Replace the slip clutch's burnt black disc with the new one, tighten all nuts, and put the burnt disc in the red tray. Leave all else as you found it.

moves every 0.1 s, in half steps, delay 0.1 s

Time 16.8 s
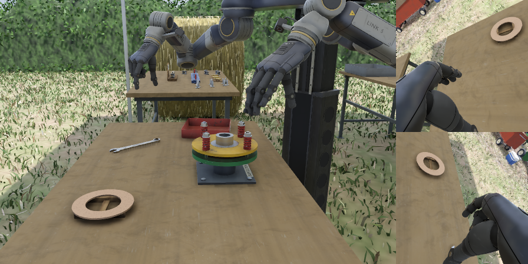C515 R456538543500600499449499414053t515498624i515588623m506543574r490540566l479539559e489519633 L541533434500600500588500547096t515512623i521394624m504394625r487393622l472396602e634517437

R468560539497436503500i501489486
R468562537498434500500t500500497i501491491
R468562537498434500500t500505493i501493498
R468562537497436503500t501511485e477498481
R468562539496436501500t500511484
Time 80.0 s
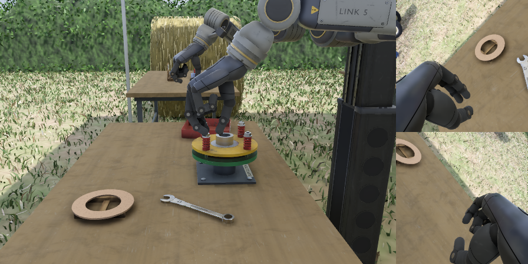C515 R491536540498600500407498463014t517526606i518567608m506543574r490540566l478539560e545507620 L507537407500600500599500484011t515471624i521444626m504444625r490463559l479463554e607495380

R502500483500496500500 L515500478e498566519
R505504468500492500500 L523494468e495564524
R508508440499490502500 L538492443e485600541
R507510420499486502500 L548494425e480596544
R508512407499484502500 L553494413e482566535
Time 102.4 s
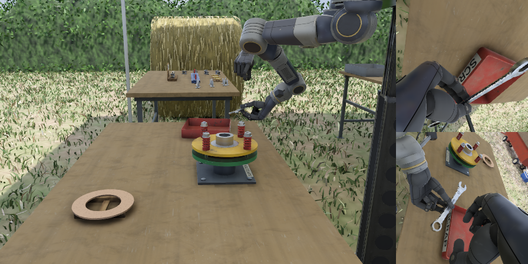C515 R555545629498600497457496410018t517524607i517570608m506544574r490540566l479539559e635501676 L548572601411503546499400504002t513465626i520449624m504446625r490463559l479463554e549498543

R518474549501566498500e576466500
R518474549501566498500e571468495
R519474551502568500500e566464490
R517474552500568500500e559452488
R518474549500566498500e546448487
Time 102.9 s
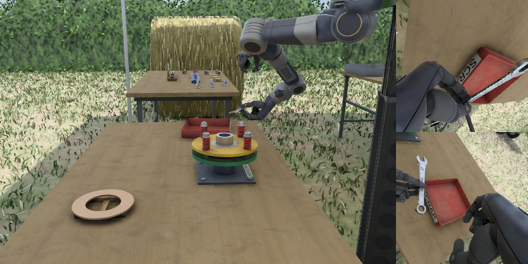C515 R560539644498600499411498454018t517524607i517570608m506544574r490540566l479539559e656492675 L548572601411503546499400504002t513465626i520449624m504446625r490463559l479463554e549498543

R518474549501566498500e537442485
R515476546500564498500e529442485
R514478540500556498500e521448487
R510486522500532500500e510470491
R503494505500510500500
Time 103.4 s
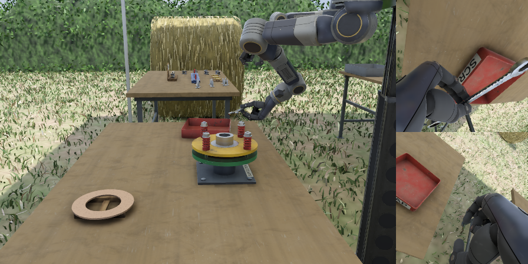C515 R564532657500600500400500508018t517524607i517570608m506544574r490540566l479539559e667477671 L548572601411503546499400504002t513465626i520449624m504446625r490463559l479463554e549498543

hold
hold
L501468498
L499438496
L490422486500496500500
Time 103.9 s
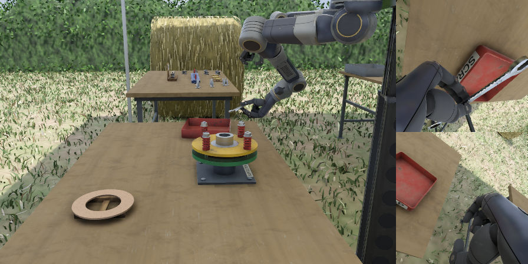C515 R564532657500600499401500510018t517524607i517570608m506544574r490540566l479539559e667476671 L548567601411503546499400504003t514465626i520449624m504446625r490463559l479463554e549496543

L477424473500488502500
L454454454503478503500e481468465
L433486436503472505500e480484460
L422498426504468507500e478496454
L422500426504466507500e481500455
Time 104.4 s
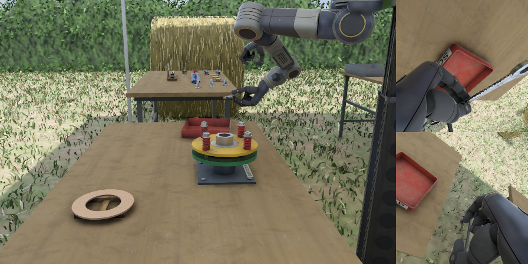C515 R564532657500600499400500510018t517524607i517570608m506544574r490540566l479539559e667476671 L535555589404500529501400503002t513465626i520449624m504446625r490463559l479463554e543486533

L424502426501466506500e483500455
L424502426501466506500e485500456
L422500426502466508500e488500460
L422502426502466508500
L422502426499468506500
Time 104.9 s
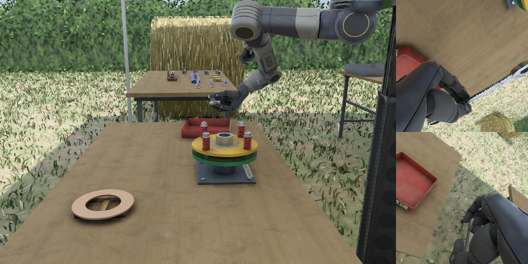C515 R564532657500600499400500510018t517524607i517570608m506544574r490540566l479539559e667476671 L513556568400493497507400502002t513465626i520450624m504446625r490463559l479463554e539486521

L423502428499468506500
L432508432499470506500
L444518438501474504500
L469528456500484502500e497540472
L494534475
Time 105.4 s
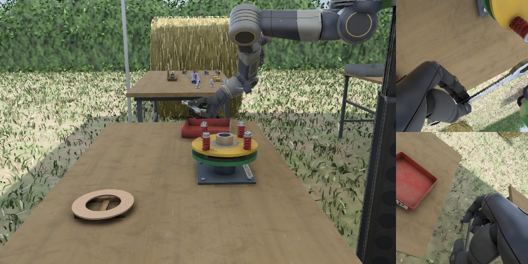C515 R564532657500600499400500510018t517524607i517570608m506544574r490540566l479539559e667476671 L494559549405488470511401504002t513465626i520450624m504446625r490463559l479463554e536489511

L506522490
hold
hold
L501498498
hold
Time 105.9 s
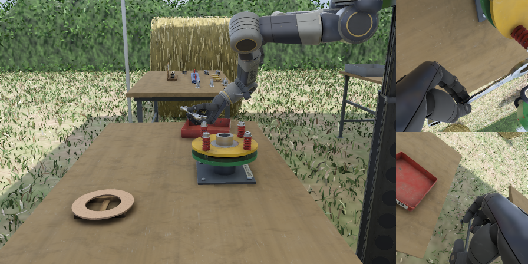C515 R564532657500600499400500510018t517524607i517570608m506544574r490540566l479539559e667475671 L494563547406488469511401504002t513465626i520450624m504446625r490463559l479463554e536495509

hold
L501498496
hold
hold
hold
